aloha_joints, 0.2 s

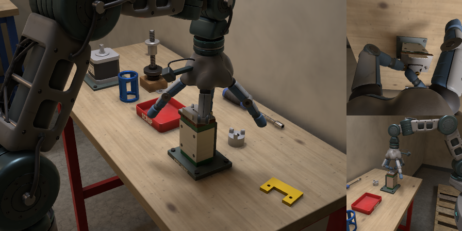R joints 42 -57 26 81 0 73 -35, 600 -2 940, 0 0 -100, 64 76 0, 10, tips 0 -14 127, 117 0 143, 0 15 127, -115 0 145. Torso joints 519. Camera 147 -634 1396, 44 75 -50, 86 -51 -1
[0.741, -1.001, 0.451, 1.419, 0.006, 1.270, -0.616, 0.06, 0.000, -0.014, 0.127, 0.117, 0.000, 0.143, 0.000, 0.015, 0.127, -0.115, 0.000, 0.145, 0.519]

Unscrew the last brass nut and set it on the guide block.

[0.700, -0.953, 0.430, 1.450, 0.007, 1.260, -0.141, 0.01, 0.000, -0.009, 0.127, 0.123, 0.000, 0.139, 0.000, 0.010, 0.127, -0.124, 0.000, 0.138, 0.519]
